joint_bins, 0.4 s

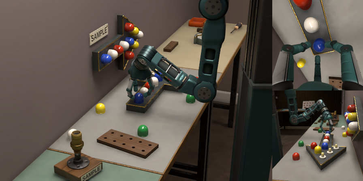R joints 11 -4 130 -43 -93 -135, 357 -154 77, 6 -19 -98, -33 92 -20, 48, tips 0 -30 152, 27 16 151, -30 17 152. Torso joints 694. Base. Camera 330 1646 887, 2 -91 -41, -100 -2 0

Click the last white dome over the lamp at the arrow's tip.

89 158 100 113 99 150 105 128 127 128 129 128 128 129 127 128 128 128 128 128
